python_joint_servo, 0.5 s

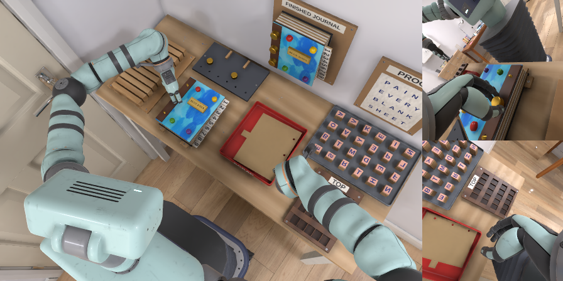R joints 133 74 -125 132 -88 59 -14, 395 -160 162, 29 64 -71, -28 -65 -71, 20, tips 13 23 104, 20 56 105, 5 56 105. L joints 63 63 -54 77 153 -109 -61, 486 280 63, 0 0 -100, 50 86 0, 17, tips 14 -24 104, 20 -54 105, 5 -54 105. Torso joints 242. Base. Camera 163 -223 1029, 24 29 -92, 54 -83 -12
right.servo_j([2.328, 1.290, -2.190, 2.308, -1.534, 1.036, -0.252])
right.gripper.move(0.020)
right.move_thumb(0.013, 0.023, 0.104)
right.move_index(0.020, 0.056, 0.105)
right.move_middle(0.005, 0.056, 0.105)
left.servo_j([1.098, 1.099, -0.948, 1.346, 2.668, -1.909, -1.065])
left.gripper.move(0.017)
left.move_thumb(0.014, -0.024, 0.104)
left.move_index(0.020, -0.054, 0.105)
left.move_middle(0.005, -0.054, 0.105)
torso.move(0.242)
base.move(0.000, 0.000, 0.000)

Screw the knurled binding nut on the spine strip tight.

right.servo_j([2.328, 1.291, -2.190, 2.307, -1.533, 1.036, -0.254])
left.servo_j([0.927, 1.335, -0.896, 1.708, 2.252, -1.154, -0.556])
left.gripper.move(0.024)
left.move_thumb(0.014, -0.021, 0.103)
left.move_index(0.020, -0.058, 0.105)
left.move_middle(0.005, -0.058, 0.105)
base.move(0.000, 0.000, -0.001)
